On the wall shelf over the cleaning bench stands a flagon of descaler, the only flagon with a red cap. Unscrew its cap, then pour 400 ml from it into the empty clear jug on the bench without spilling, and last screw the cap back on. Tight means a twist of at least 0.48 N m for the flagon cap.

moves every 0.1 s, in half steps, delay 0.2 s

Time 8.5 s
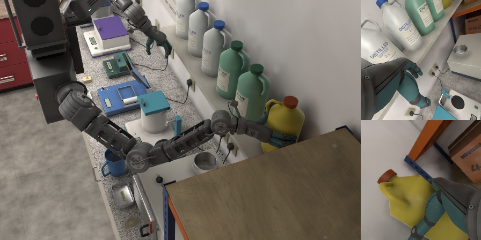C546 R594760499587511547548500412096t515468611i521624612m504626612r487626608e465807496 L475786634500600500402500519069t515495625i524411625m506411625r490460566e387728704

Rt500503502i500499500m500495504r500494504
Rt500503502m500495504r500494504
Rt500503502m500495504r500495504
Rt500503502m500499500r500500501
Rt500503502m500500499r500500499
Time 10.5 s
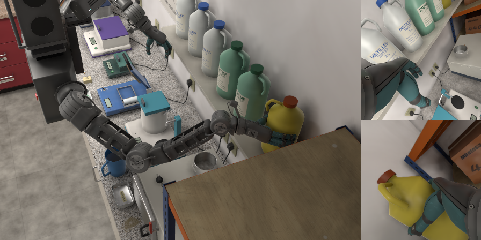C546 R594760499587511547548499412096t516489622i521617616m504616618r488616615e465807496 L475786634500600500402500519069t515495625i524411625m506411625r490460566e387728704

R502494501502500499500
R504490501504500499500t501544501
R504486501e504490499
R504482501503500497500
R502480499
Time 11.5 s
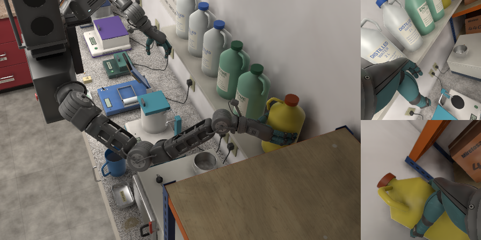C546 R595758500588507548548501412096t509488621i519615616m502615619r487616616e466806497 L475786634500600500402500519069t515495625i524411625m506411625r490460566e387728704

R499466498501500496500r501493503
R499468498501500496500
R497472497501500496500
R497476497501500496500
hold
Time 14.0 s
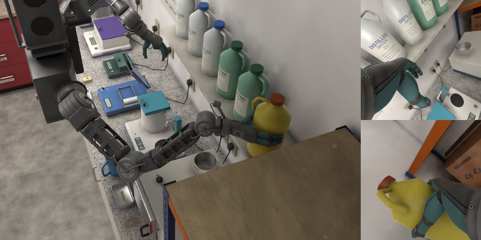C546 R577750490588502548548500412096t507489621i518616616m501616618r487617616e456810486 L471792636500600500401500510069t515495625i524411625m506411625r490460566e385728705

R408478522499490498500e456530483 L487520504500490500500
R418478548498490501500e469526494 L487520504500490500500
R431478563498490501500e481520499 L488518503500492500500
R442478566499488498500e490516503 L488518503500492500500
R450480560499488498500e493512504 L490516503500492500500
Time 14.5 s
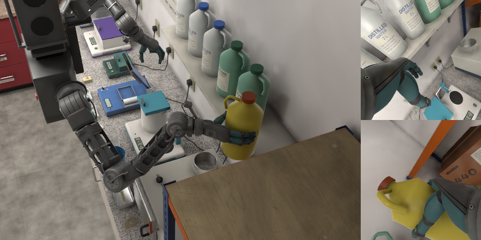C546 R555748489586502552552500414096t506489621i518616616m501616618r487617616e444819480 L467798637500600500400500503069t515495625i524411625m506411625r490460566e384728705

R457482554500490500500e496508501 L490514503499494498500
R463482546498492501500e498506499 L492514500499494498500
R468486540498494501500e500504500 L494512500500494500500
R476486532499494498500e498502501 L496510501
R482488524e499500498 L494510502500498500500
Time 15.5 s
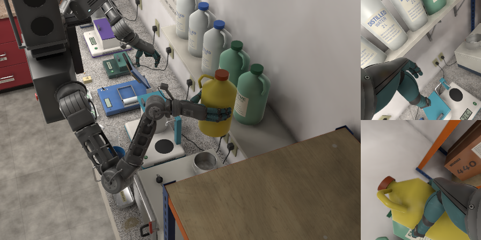C546 R534743513579502562562500421096t507489621i518616616m501616618r487617616e442822481 L462805638500600500400500493069t515495625i524411625m506411625r490460566e384728706

hold
hold
L504498499
hold
hold
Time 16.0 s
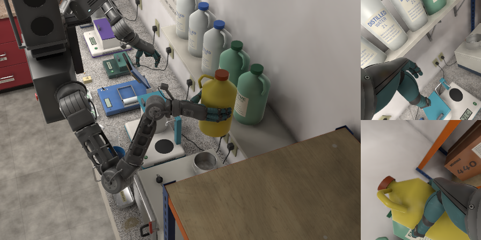C546 R535743512579502562562500421096t507489621i518616616m501616618r487617616e442822481 L462805638500600500400500493069t515495625i524411625m506411625r490460566e384728706

hold
B500497495
B500489481
R501492496 B500480463
Rr501492503 B500473451
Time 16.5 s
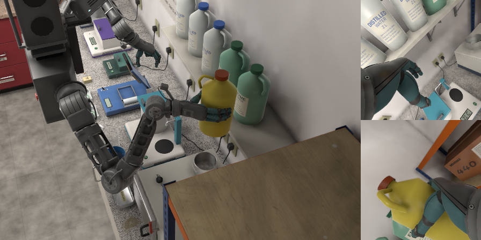C546 R534744512579502562562500421096t507489621i518616616m501616618r487617616e442822481 L462805638500600500400500493069t515495625i524411625m506411625r490460566e384728705

B501471449
B502476458
B502486475
hold
hold
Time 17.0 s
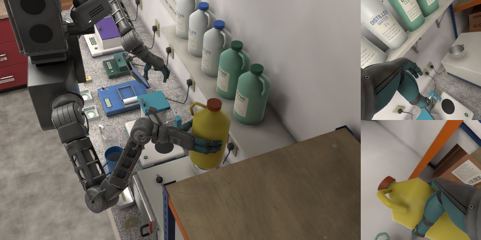C546 R525743473588502548548500412096t506489621i518616616m501616618r487617616e429822458 L474805609500600500400500509069t515495625i524411625m506411625r490460566e408728689

hold
R500490500499500498500
hold
hold
hold
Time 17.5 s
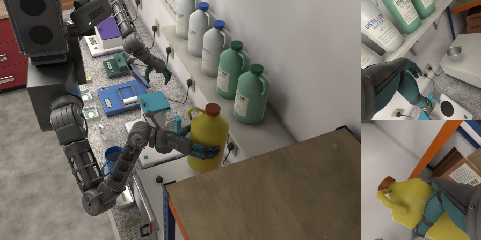C546 R524744471588502547547500412096t507489621i518616616m501616618r487617616e428822457 L475805607500600500401500511069t515495625i524411625m506411625r490460566e410728688

R499500511498496501500 L501504498
R494508524498490501500 L503510495
R492518538500486500500 L503514495
R490522546499482498500 L503514495500498500500
R488530560499476498500 L502514493
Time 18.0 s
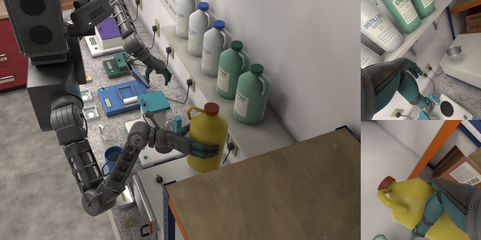C546 R523745473586502550550500414096t507489621i518616616m501616618r487617616e427824458 L475806607500600500401500511069t515495625i524411625m506411625r490460566e411728687

R486536568500474500500e473532516 L502516493
R482542578498470501500e469534517 L502518493499498498500
R482544582498468501500e466534518 L502520493
R482546584500468500500e466532518 L502520493500498500500
R483546586499468498500e465526516 L504520493
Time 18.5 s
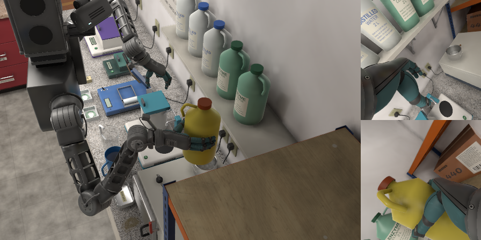C546 R519756491574502568568500426096t507489621i518616616m501616618r487617616e421833463 L475810605500600500400500509069t515495625i524411625m506411625r490460566e413729685

R483548586498466499500e468524513 L504524493500498500500
R483546586498466501500e470520511 L504524493
R480548585500468500500e471514506 L502524491
R478550583499470498500e467514507 L502524491500498500500
R477554581499474498500e467514509 L502524491
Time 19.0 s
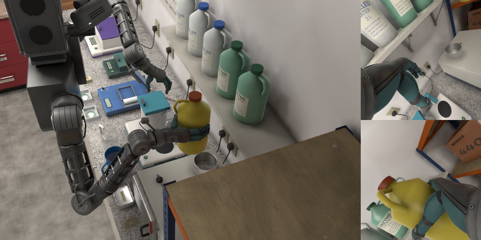C546 R513771515550502587587500450096t507489621i518616616m501616618r487617616e411840468 L476817604500600500400500508069t515495625i524411625m506411625r490460566e418731683

R476554577499476498500e467514509 L506522492499498498500
R473560574500478500500e465514510 L504526493
R468564571500480500500e459512510 L502526491500498500500
R465566566500484500500e451510512 L502524491500498500500
R464570562498488499500e449510512 L502524493500498500500
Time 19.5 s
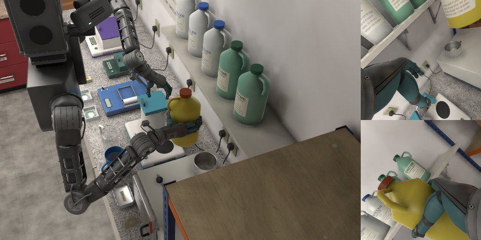C546 R505788538528502596596500472096t507489621i518616616m501616618r487617616e402844472 L476823602500600500400500506069t515495625i524411625m506411625r490460566e422733680

R462572558498492499500e446510513 L504524493
R459574553e440506515 L504524491500498500500
R455574546e432502517 L502524491
R454578542499502498500e426496517 L502524493499498498500
R452580536499506498500e424492517 L502526493499496498500
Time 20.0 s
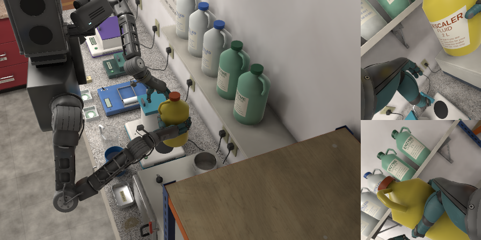C546 R494809555518502598598500482096t507489621i518616616m501616618r487617616e387846476 L476830599500600500400500505069t515495625i524411625m506411625r490460566e427736677

R449582531500510500500 L500526494500496500500
R447582525500514500500 L498526494500496500500
R448582521501516498500 L499524496500496500500
R446584515501520498500 L499522496500496500500
R444584509499522498500 L497522497500496500500
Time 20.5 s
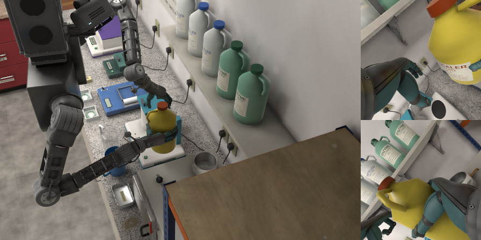C546 R480834564526502597597500474096t507489621i518616616m501616618r487617616e366844481 L476837598500600500400500501069t515495625i524411625m506411625r490460566e431740674

R441584506500524500500 L495520497500496500500
R445584503500526500500 L497520497500496500500
R445582503499526498500 L498518499500494500500
R449578502499526498500 L496516501
R459568501499522498500 L496514501499496498500
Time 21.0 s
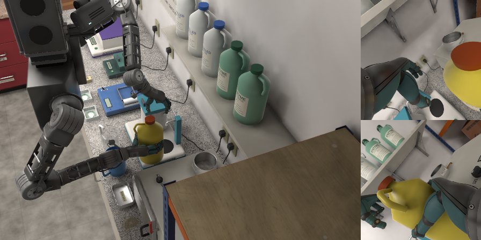C546 R467856567543502590590500457096t507489621i518616616m501616618r487617616e352837485 L475843597500600500400500498069t515495625i524411625m506411625r490460566e435744671

R469560502499516498500e507510510 L498512499500496500500
R482560503499510498500e525518501 L499508498
R493564504498506501500
R500576506 L501502502
R502588508
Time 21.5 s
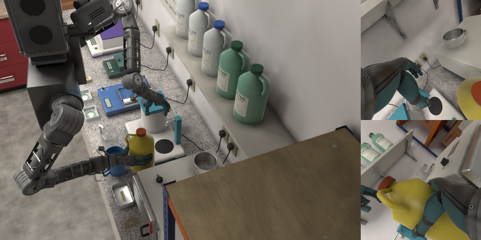C546 R455879567561502579579500439096t507489621i518616616m501616618r487617616e351839490 L474847596500600500400500494069t515495625i524411625m506411625r490460566e436747670

R504590507
R504584507
R504572507
R504560505 L499502496
R503546503 L491518482499508498500
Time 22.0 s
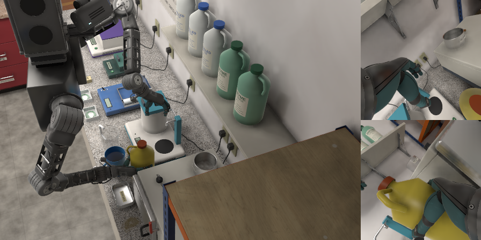C546 R454903569561502579579500439096t507489621i518616616m501616618r487617616e363847496 L473847597500600500400500494069t515495625i524411625m506411625r490460566e436747670

R502534501 L479538464500516500500
R502520501 L468556447500524500500e529550471
R502512499 L464566438500528500500e531588485
R501510496 L459570435500530500500e526616490
R500512492497500503500t507547501 L459570435500532500500e517626493
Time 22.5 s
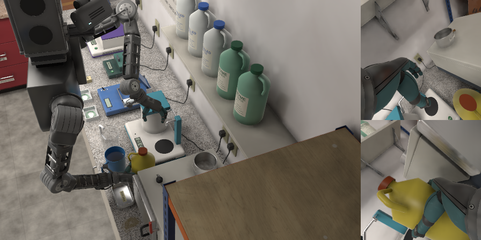C546 R455916571561502579579500439096t507489621i518616616m501616618r487617616e371852502 L469855590500600500400500505069t515495625i524411625m506411625r490460566e441753666

R502512491495500504500 L461568436500530500500e505626496
R501514487493500504500t502547501 L463564442500528500500e500606485
R500518485 L470552452499522498500
R501520481495500505500t497548500m500486502 L479538464498516499500
R499520484 L490518480498510501500
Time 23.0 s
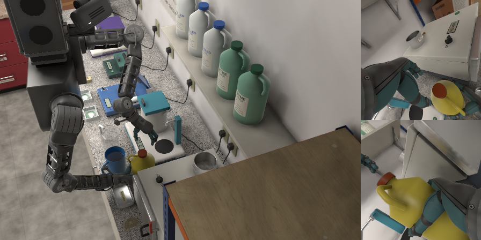C546 R455919570561504579579499439096t515488622i520615616m504615619r489615617e372852503 L458873573500600501405499532069t515495625i524411625m506411625r490460566e444784662

R498518484t493548500r500494502 L496506493
Rt502548500r499493503
hold
hold
Rt499548500r498495502 L501498498
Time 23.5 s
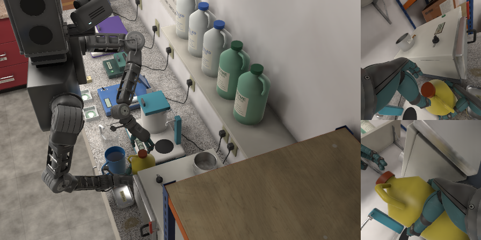C546 R455920569561505579579498439096t518487622i522615617m506615619r489615617e372852502 L455878568500600500408500540069t515495625i524411625m506411625r490460566e445788659

L501504498t500495500i500502500m500503500
L502514499t501478499i499511500m500511499r500500498e495520504
Rt497547500m499486502r499495501 L502522499t500492500i500504500m500504500r500500499e488540510
L504526499t502473495i499515498m500515497r500500498e488540508
Rt496547500r500494502 L504526499t499510500i501497500m501497500r500500501e492528502
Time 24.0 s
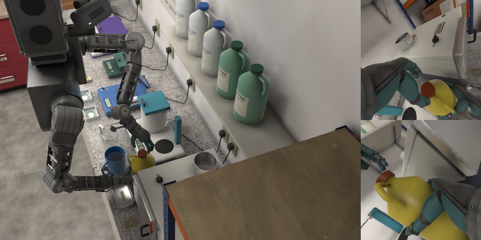C546 R455920569561505579579497439096t520488622i523615617m506615619r489614617e372852502 L455879568500600500408500540065t515492625i524412625m506413625r490460566e445790659

L502522499
L502516499
Rt495547500r500493502 Lt500507500
hold
L499498498
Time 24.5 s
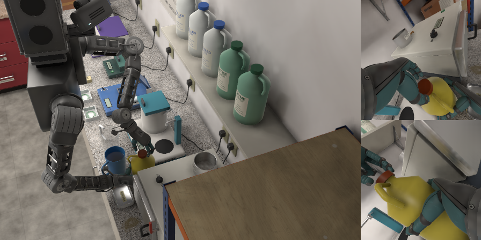C546 R455920569561505579579498439096t520488622i523615617m506615619r489614617e372852502 L456886568500600500408500540055t515487624i524417626m507417625r490460566e443797660

hold
hold
L499508498
Rt494548500r501494502 L499516498t500494500i500505500m500505501
L499512498
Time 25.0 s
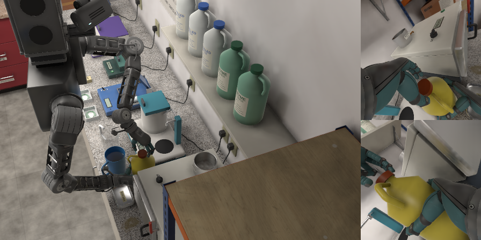C546 R455920569561505579579498439096t520488622i523615617m506615619r489614617e372852502 L456886568500600500408500540060t515491624i524415626m507416625r490460566e443797660

Li500505500m500505500
Lt500496500i500505500m500506500
Lt500496500i500505500m500506500
Rt493548500r501493502 Li500506500m500505500
Lt500496500i500506500
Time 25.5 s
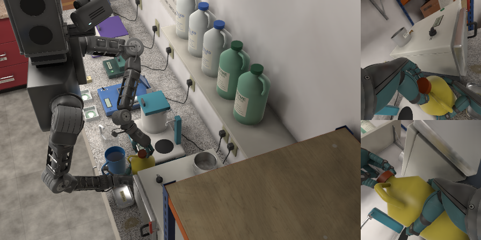C546 R455920569561505579579498439096t519488622i523615617m506615619r489614617e372852502 L455888568500600500408500540049t515485624i524421626m507421625r490460566e442799660

L499500498t500492499i499504499m499505498
Lt502471493i498514497m499515495r500500498
Lt505454482i497523493m499523491r500500497
Lt506450476i497527491m499526489
Lt506449476i497529491m499528489r500500497
Lt506450476r500500497
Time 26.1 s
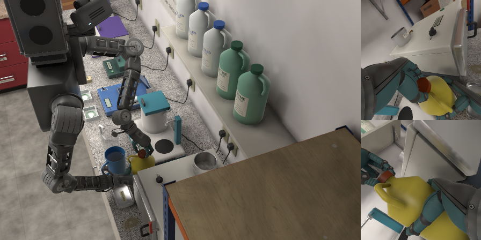C546 R455920569561505579579498439096t519488622i523615617m506615619r490614617e372852502 L455888568500600500408500540039t515480624i524426625m506426625r490460564e442799660

Lt505456481i497525492m500525490
Lt503463486i497521494m500521492r500500497
Rt492548500 L501498498500498500500
L501498498500488500500r500499497
L502498499499476498500t504460485i498522494m500522492
